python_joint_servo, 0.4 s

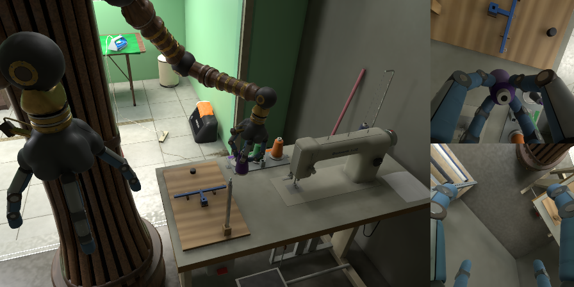R joints 23 85 -83 96 85 -97 -18, 678 -2 553, 0 0 -100, 0 100 0, 195, tips 0 -110 179, 109 0 179, 0 109 179, -109 0 179. L joints -56 -40 82 99 50 -100 31, 310 623 186, -8 -21 -97, -61 -76 21, 40, tips 0 30 178, 30 0 179, 0 -30 178, -28 -1 179. Torso joints 660. Base. Camera 1165 37 1010, -71 37 -60, 45 89 3
right.servo_j([0.410, 1.476, -1.455, 1.671, 1.487, -1.695, -0.320])
right.gripper.move(0.195)
right.move_thumb(0.000, -0.110, 0.179)
right.move_index(0.109, 0.000, 0.179)
right.move_middle(0.000, 0.109, 0.179)
right.move_ring(-0.109, 0.000, 0.179)
left.servo_j([-0.974, -0.704, 1.429, 1.732, 0.864, -1.749, 0.534])
left.gripper.move(0.040)
left.move_thumb(0.000, 0.030, 0.178)
left.move_index(0.030, 0.000, 0.179)
left.move_middle(0.000, -0.030, 0.178)
left.move_ring(-0.028, -0.001, 0.179)
torso.move(0.660)
base.move(0.000, 0.000, 0.000)

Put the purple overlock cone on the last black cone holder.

right.servo_j([0.409, 1.476, -1.456, 1.669, 1.486, -1.694, -0.322])
left.servo_j([-0.795, -0.790, 1.368, 1.753, 0.906, -1.732, 0.358])
left.gripper.move(0.026)
left.move_thumb(0.000, 0.017, 0.172)
left.move_index(0.009, 0.000, 0.168)
left.move_middle(0.000, -0.012, 0.169)
left.move_ring(-0.007, 0.000, 0.168)
